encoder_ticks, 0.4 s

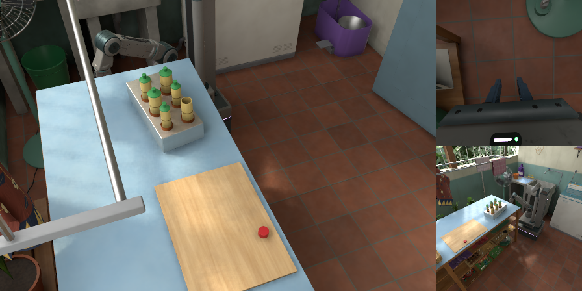R joints -19 49 -4 123 24 -6 -2, 498 102 234, 25 -2 -97, -9 -100 0, 33. Torso joints 22. Base. Camera 649 1795 1896, -31 -60 -74, -89 45 0
1836,2608,2007,3448,2316,1979,2027,33,22,0,0,2048

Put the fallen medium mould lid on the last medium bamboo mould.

1838,2608,2008,3448,2314,1977,2026,33,22,68,2,2085
